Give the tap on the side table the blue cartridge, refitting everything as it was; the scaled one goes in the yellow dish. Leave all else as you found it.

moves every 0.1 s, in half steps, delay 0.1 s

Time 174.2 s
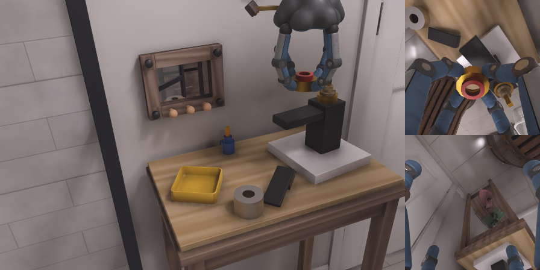C528 R652579442500600500412500452195t500390679i609500679m500609679r391500679e756513444 L544563418500600500457500590047t500534678i533501678m500467679r466500678e640453421

L417548429500548500500e415562490
L419550430502548500500e415562484
L419552432502550502500e416564478
L419552432500550502500
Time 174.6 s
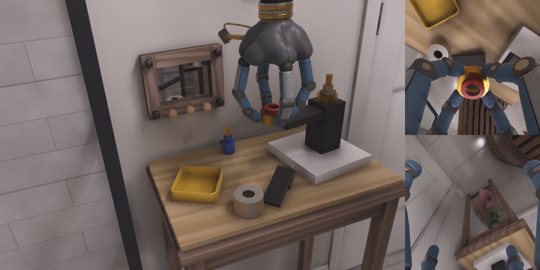C528 R652579442500600500412500452195t500390679i609500679m500609679r391500679e756513444 L525575403500600500494500600047t500534678i533501678m500467679r466500678e621466418

L419554434500548502500
L421556434502548500500
L423558434502550500500e416560452
L425562435502550502500e419556448
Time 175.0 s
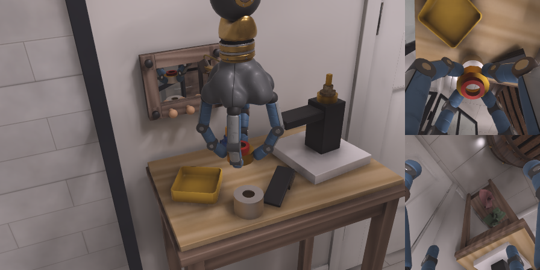C528 R652579442500600500412500452195t500390679i609500679m500609679r391500679e756513444 L507588389501600500531500595047t500534678i533501678m500467679r466500678e602480409

L426564437502548502500
L433568444502546502500
L442566453502542502500
L464560469502530502500
